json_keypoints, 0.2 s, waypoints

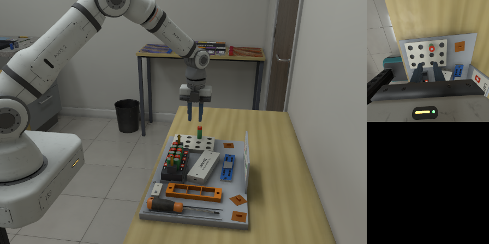R 493 437 940, 0 -1 -100, 100 0 0, 27. Base. Camera 613 -664 1440, -13 90 -42, 99 15 0
{"arm": {"points": [493.7, 438.5, 1060.4, 469.6, 437.4, 940.6, 516.6, 437.5, 940.3]}, "base": [0.0, 0.0, 0.000]}

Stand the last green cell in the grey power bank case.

{"arm": {"points": [505.8, 466.7, 1040.2, 482.3, 466.2, 920.2, 529.2, 466.3, 920.2]}}
